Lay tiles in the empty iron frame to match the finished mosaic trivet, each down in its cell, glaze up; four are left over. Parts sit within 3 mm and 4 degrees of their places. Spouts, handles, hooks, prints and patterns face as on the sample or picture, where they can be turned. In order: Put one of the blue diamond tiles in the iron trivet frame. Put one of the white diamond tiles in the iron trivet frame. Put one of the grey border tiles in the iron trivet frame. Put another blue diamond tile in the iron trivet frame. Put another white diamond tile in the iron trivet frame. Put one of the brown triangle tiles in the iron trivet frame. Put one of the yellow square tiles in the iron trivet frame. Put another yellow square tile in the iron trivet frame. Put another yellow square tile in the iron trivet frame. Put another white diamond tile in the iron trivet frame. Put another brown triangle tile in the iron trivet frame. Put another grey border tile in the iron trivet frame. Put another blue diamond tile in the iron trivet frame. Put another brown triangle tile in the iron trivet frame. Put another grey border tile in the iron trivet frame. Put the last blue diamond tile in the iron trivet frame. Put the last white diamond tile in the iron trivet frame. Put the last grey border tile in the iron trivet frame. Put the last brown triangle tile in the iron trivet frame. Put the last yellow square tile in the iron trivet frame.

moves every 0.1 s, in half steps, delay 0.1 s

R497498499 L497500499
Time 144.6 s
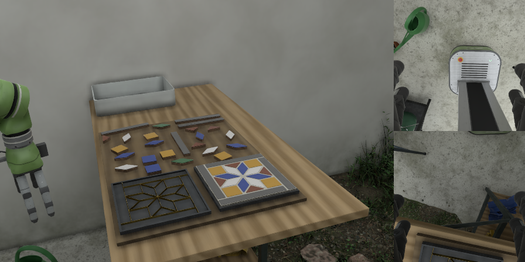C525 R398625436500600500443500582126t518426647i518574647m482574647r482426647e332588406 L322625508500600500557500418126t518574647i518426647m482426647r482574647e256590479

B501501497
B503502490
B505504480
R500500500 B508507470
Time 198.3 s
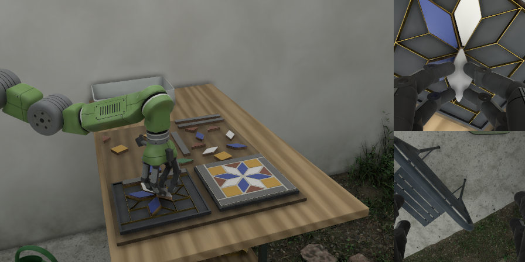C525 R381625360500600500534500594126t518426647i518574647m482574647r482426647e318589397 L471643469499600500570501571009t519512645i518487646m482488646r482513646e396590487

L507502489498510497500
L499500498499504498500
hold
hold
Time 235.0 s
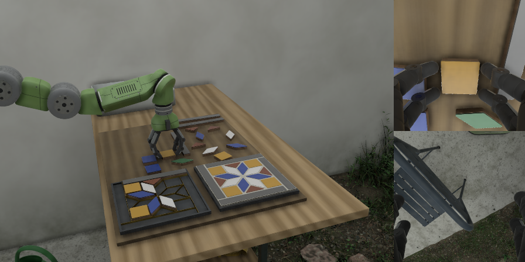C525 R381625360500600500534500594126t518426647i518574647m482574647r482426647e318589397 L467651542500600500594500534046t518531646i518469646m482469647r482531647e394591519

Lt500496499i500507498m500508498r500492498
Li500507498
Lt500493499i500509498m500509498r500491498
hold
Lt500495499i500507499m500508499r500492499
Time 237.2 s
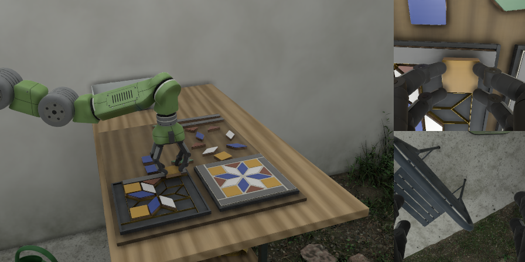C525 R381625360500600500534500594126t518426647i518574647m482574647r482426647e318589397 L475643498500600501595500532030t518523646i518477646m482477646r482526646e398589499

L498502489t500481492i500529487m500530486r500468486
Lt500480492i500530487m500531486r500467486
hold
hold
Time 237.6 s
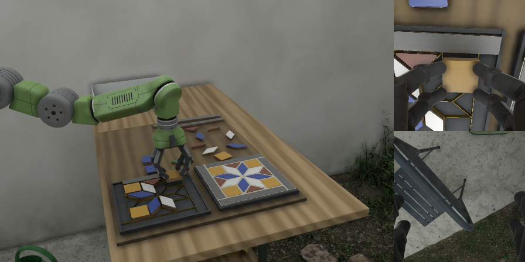C525 R381625360500600500534500594126t518426647i518574647m482574647r482426647e318589397 L475643495500600500595500532030t518523646i518477646m482477646r482526646e398589498

hold
L497508499500502500500
L497518499
L497520499
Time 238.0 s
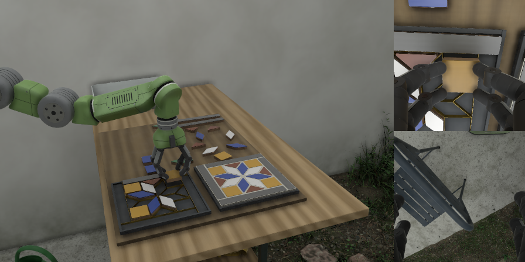C525 R381625360500600500534500594126t518426647i518574647m482574647r482426647e318589397 L475644495500600500595500531030t518523646i518477646m482477646r482526646e398589498

L498514501
hold
hold
L497498499
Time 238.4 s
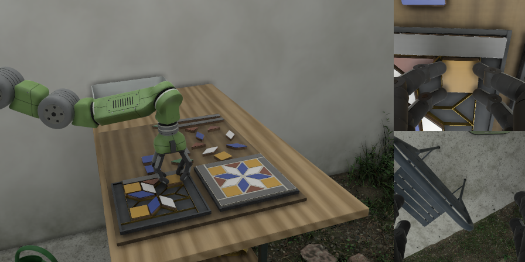C525 R381625360500600500534500594126t518426647i518574647m482574647r482426647e318589397 L475648495500600500595500531030t518523646i518477646m482477646r482526646e398590498

hold
Lt500481492m500530486r500468486
Lt500486495i500522492m500523491r500475491
Lt500497499i500507498m500507498r500490498
Lt500505500i500496500m500496500r500501500
Lt500506501i500494501m500494501r500503501
Lt500506501i500493501m500494501
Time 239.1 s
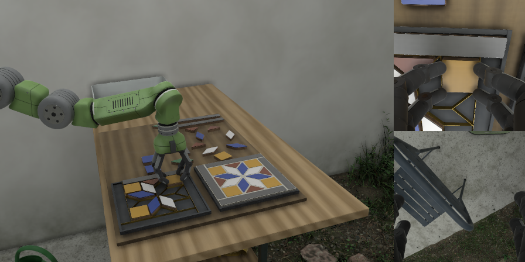C525 R381625360500600500534500594126t518426647i518574647m482574647r482426647e318589397 L475648495500600500595500531036t518527646i518474646m482474646r482526646e398590498

Lt500502501i500497501r500503500
Lm500499500r500501500
hold
L496492500
L496480500
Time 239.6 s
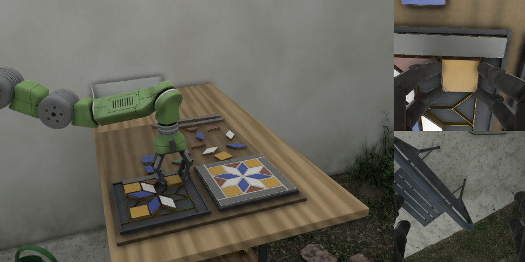C525 R381625360500600500534500594126t518426647i518574647m482574647r482426647e318589397 L475647495500600500595500531041t518529647i518471647m482471647r482529647e398590498

L497460499
L498444501
L498452501
L497470499
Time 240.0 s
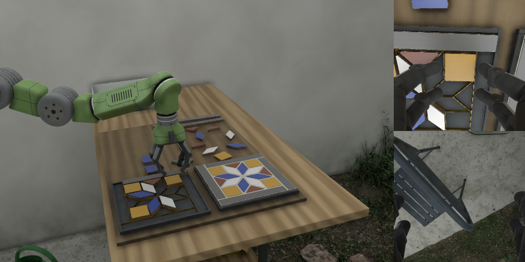C525 R381625360500600500534500594126t518426647i518574647m482574647r482426647e318589397 L475639495501600500595499531041t518529647i518471647m482471647r482529647e398588498

L497486499
hold
hold
hold
B502506498
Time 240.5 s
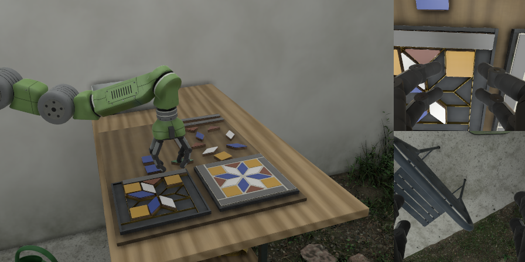C525 R381625360500600500534500594126t518426647i518574647m482574647r482426647e318589397 L475637495500600500595500531041t518529647i518471647m482471647r482529647e399586498

B506517493
B510529488
B514539485
B518548482
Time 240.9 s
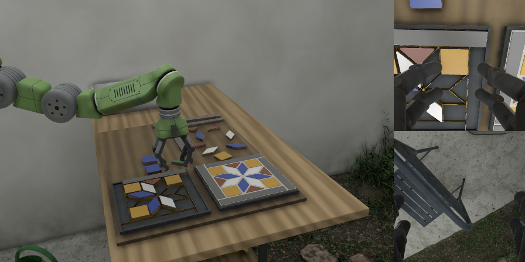C525 R382625362500600501536499593126t518426647i518574647m482574647r482426647e322589402 L479636495501600501596499529041t518529647i518471647m482471647r482529647e404586501

B521554479
B522557477
B522558477
B521557477
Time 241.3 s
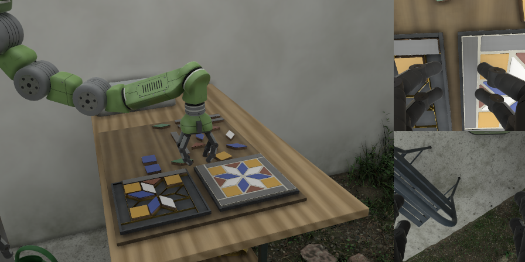C525 R393625377500600500541500591126t518426647i518574647m482574647r482426647e334589418 L498637504500600500597500523041t518529647i518471647m482471647r482529647e422586513

B519553479
B517547481
B514538485
B510528489
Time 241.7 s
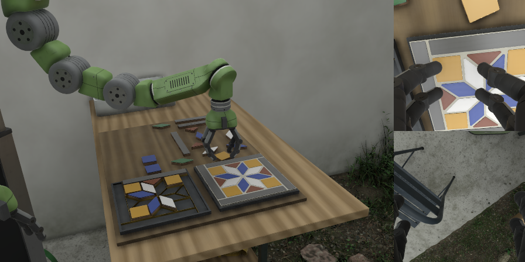C525 R403625390500600500547500588126t518426647i518574647m482574647r482426647e347589435 L516637510500600500599500517041t518529647i518471647m482471647r482529647e440586523

B506516494
hold
hold
hold
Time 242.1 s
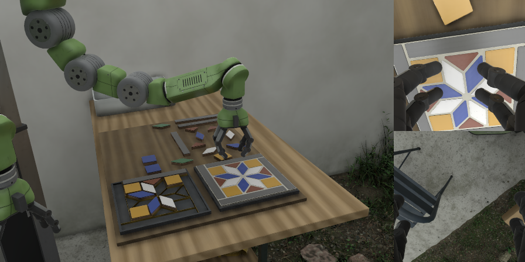C525 R408625394500600500549500587126t518426647i518574647m482574647r482426647e352589440 L523637511500600500599500515041t518529647i518471647m482471647r482529647e447586527

hold
hold
hold
hold
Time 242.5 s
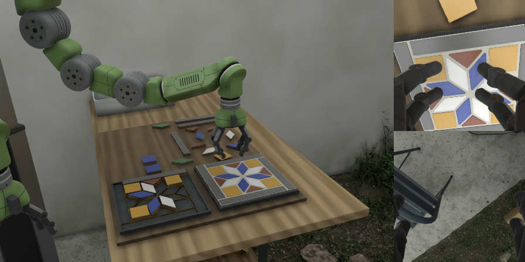C525 R406625393500600500549500587126t518426647i518574647m482574647r482426647e351589440 L522636510501600500599499515041t518529647i518471647m482471647r482529647e447586526

hold
hold
L495512515500502500500t500498500i500502500m500502500r500498500
L499526536t500494500i500506500m500506500r500494500
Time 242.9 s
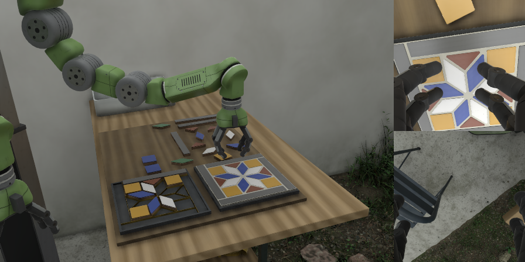C525 R407625394500600500549500587126t518426647i518574647m482574647r482426647e351589440 L522637511500600500599500515041t518529647i518471647m482471647r482529647e447586527

L502528564500504500500
L503518585500506500500t500494500i500506500m500506500r500494500
L503508597500506500500t500496499i500505499m500505499r500495499
L503500597500506500500t500489496i500515495m500515495r500485495
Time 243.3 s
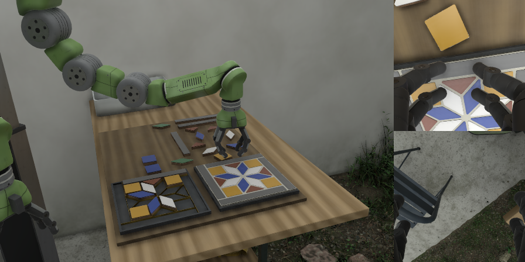C525 R407625393500600500549500587126t518426647i518574647m482574647r482426647e351589440 L523642523500600500599500512029t518522647i518477647m482477647r482523647e447589532

L502498595502506499500t500499500i500501500m500501500r500499500
L502496595502506499500t500503501
L502496595t500505502
L503498597500504500500
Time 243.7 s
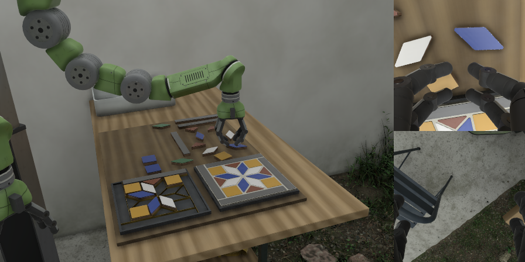C525 R407625394500600500549500587126t518426647i518574647m482574647r482426647e351589440 L524642544500600500600500508020t518518646i518482646m482482646r482518646e447588542

L502502595500506500500
L501506593502506499500
L501510586502506499500
L501512577502506499500
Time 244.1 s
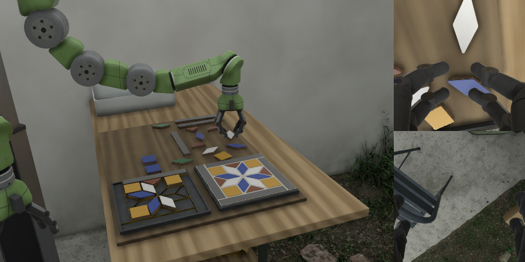C525 R407625394500600500549500587126t518426647i518574647m482574647r482426647e352589440 L525643564500600500600500504024t518520647i518480647m482480647r482520647e449585551

L501510556
L499508533502502499500
L498504515
L498498504499502498500
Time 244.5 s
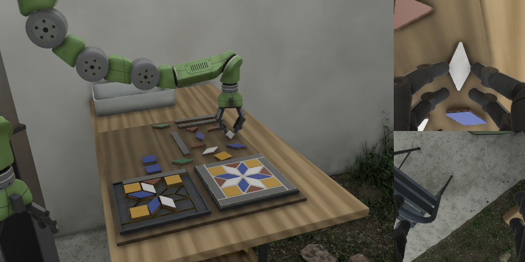C525 R407625394500600500549500587126t518426647i518574647m482574647r482426647e352589440 L526646577500600500600500501025t518520647i518480647m482480647r482520647e451583557

L497496499
hold
L496500500
L496510500
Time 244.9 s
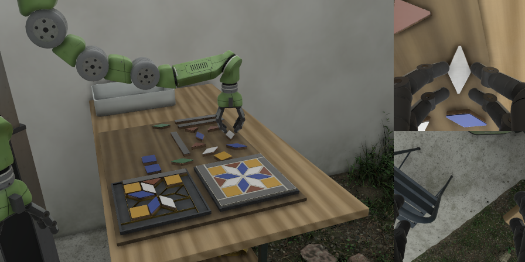C525 R407625394500600500549500587126t518426647i518574647m482574647r482426647e352589440 L526646578500600500600500500025t518520647i518480647m482480647r482520647e451583558

L496518500
L497518499
L497516499
hold
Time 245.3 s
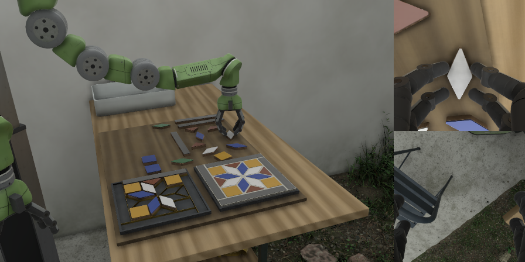C525 R407625394500600500549500587126t518426647i518574647m482574647r482426647e352589440 L526649578500600500600500500025t518520647i518480647m482480647r482520647e451583558

hold
hold
hold
L497498499t500495500i500505500m500505500r500495500
hold
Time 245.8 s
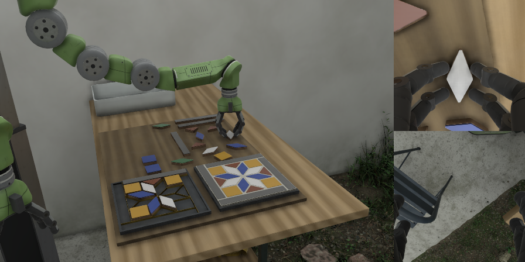C525 R407625394500600500549500587126t518426647i518574647m482574647r482426647e352589440 L526651578500600500600500500025t518520647i518480647m482480647r482520647e451584558

Lt500495500i500505500m500505500r500495500
Lt500495500i500505500m500505500r500495500
Lt500494498i500508497m500508497r500492497
Li500509496m500508496r500492496
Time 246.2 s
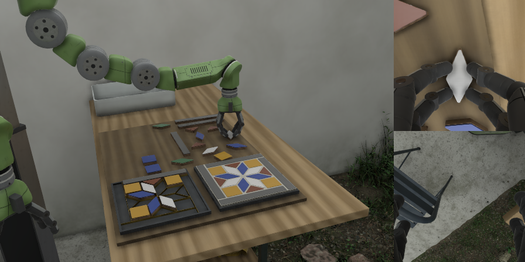C525 R407625394500600500549500587126t518426647i518574647m482574647r482426647e352589440 L526651578500600500600500500015t518515647i518484647m482485647r482515647e451584558

Lr500494497
Lt500495498i500509497m500509497r500490497
Lt500494498i500510496m500510497r500489496
Lt500493498i500512496m500511496r500487496
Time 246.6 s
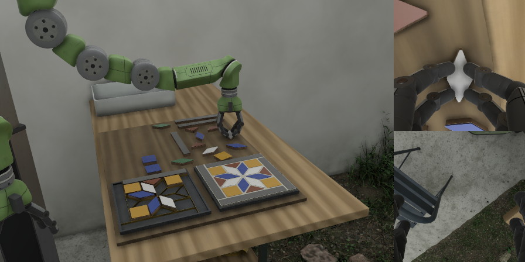C525 R407625394500600500549500587126t518426647i518574647m482574647r482426647e352589440 L526651578500600500600500500009t518512645i518487646m482487645r482514646e451584558

Lt500493497i500513495m500513495r500486495
Lt500492497i500515495m500514495r500485494
L497488499t500491496i500516493m500515493r500484493
L497468499t500490496i500517493m500517493r500483493
L493454493502502499500t500489495i500518491m500518492r500481491
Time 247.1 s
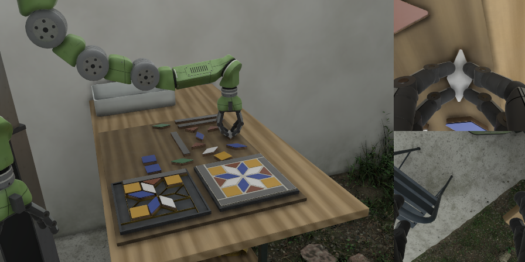C525 R407625394500600500549500587126t518426647i518574647m482574647r482426647e352589440 L526648578500600500600500500008t519511646i518487646m482488646r482513647e451583558

L483458476500508500500
L471468452500514500500
L459478426501520502500t500488494i500520491m500519491r500479490
L449488409501522502500t500487494i500521490m500521490r500478489
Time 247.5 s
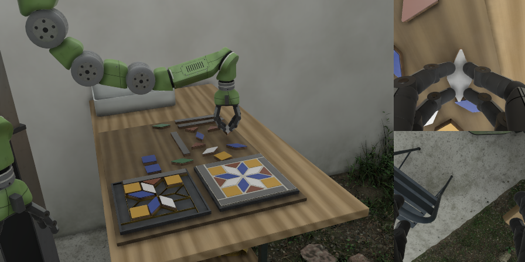C525 R407625394500600500549500587126t518426647i518574647m482574647r482426647e352589440 L522642571501600500600499493008t519511646i518487646m482488646r482513647e447586555

L447496403500522500500r500477489
L446500404498522501500r500478489
L447500406499522503500
L447498406499524503500
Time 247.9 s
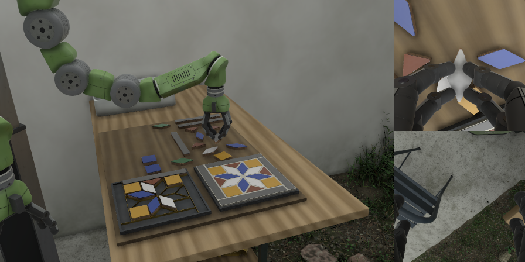C525 R407625394500600500549500587126t518426647i518574647m482574647r482426647e352589440 L511641551501600500597499477008t519511646i518487646m482488646r482513647e436594545

L448500405498524501500
L448500405500522500500
L447500406501522502500m500520490r500479490
L447500406499524503500
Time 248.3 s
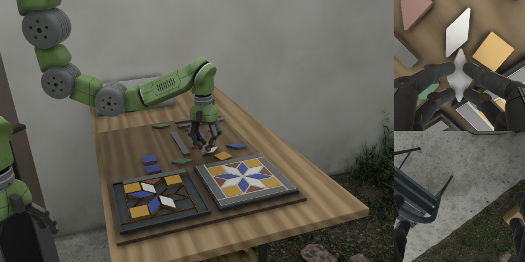C525 R407625394500600500549500587126t518426647i518574647m482574647r482426647e352589440 L500641531501600501592499461008t519511646i518487646m482488646r482513647e426598537

L448500405498524501500
L449500407498522501500
L448498408498522501500
L448500408498522501500
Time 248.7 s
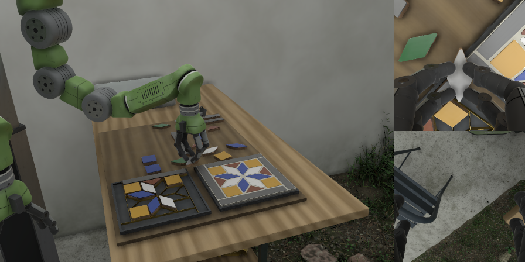C525 R407625393500600500549500587126t518426647i518574647m482574647r482426647e352589440 L488641508501600501583500444008t519511646i518487646m482488646r482513647e417600530

L448502408498522501500
L451506413500522500500
L453510421500522500500
L463510436498520501500
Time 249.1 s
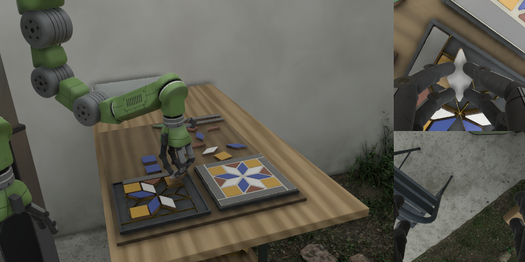C525 R407625393500600500549500587126t518426647i518574647m482574647r482426647e352589440 L478642489501600501572500431008t519511646i518487646m482488646r482513647e412601524

L474506455498516501500
L485502476498510501500
L493502493
hold
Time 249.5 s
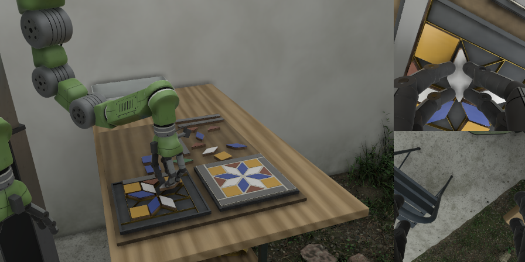C525 R407625393500600500549500587126t518426647i518574647m482574647r482426647e352589440 L474643483500600501567500425008t519511646i518487646m482488646r482513647e411602522

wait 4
L499498503
hold
L499500503
hold
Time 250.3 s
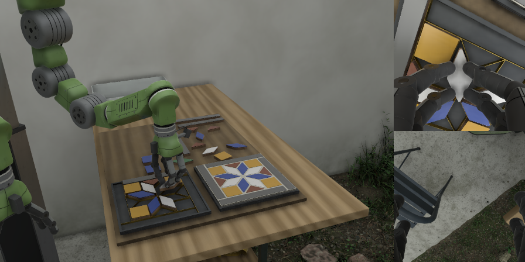C525 R407625393500600500549500587126t518426647i518574647m482574647r482426647e352589440 L474644483500600500567500425008t519511646i518487646m482488646r482513647e411602522

hold
L497508502
L497516502
L497518502
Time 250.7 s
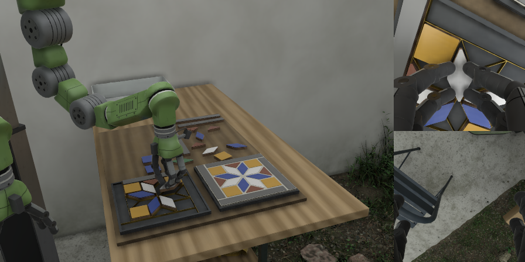C525 R407625393500600500549500587126t518426647i518574647m482574647r482426647e352589440 L474646483500600500567500426008t519511646i518487646m482488646r482513647e411603523

L499514503
hold
L498502501
hold
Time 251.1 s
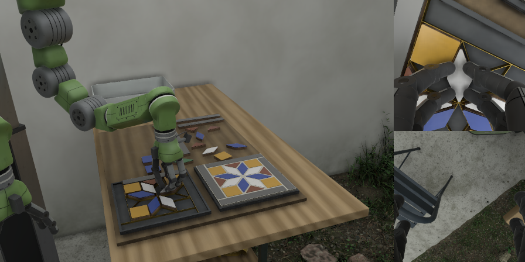C525 R407625393500600500549500587126t518426647i518574647m482574647r482426647e352589440 L474648483500600500567500425008t519511646i518487646m482488646r482513647e411604523

hold
Lt499488494i500520490m500519491
Lt499492496i500514493m500513494r500485493
Lt499500499i500504498m500503498r500496498
Lt499506501i500496500m500495500r500503500
Lt499507501i500494501m500494501r500504500
